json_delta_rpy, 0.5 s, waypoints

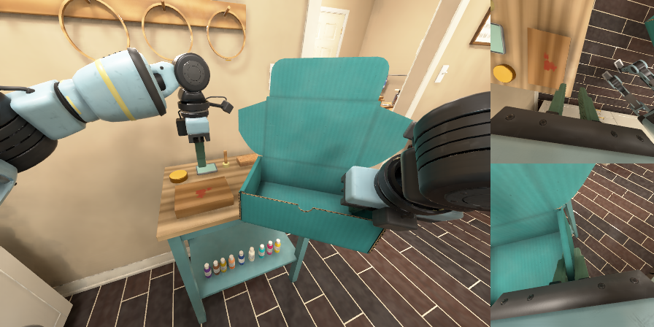R 514 -108 1010, 58 0 -82, 0 -100 0, 9. L 568 265 1022, -1 2 -100, -80 -60 0, 24. Base. Head 18 30. Camera 232 28 1238, 82 27 -50, 31 -95 0

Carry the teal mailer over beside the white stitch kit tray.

{"right": {"position": {"x": -2.0, "y": 0.9, "z": 1.7}, "rotation": {"roll": -0.2, "pitch": -0.4, "yaw": -0.5}, "grip": 0.00}, "left": {"position": {"x": -3.1, "y": -0.6, "z": 1.2}, "rotation": {"roll": -0.1, "pitch": -0.8, "yaw": 0.4}}, "base": {"forward": 25.2, "left": -2.5, "turn_left": -2.9}}
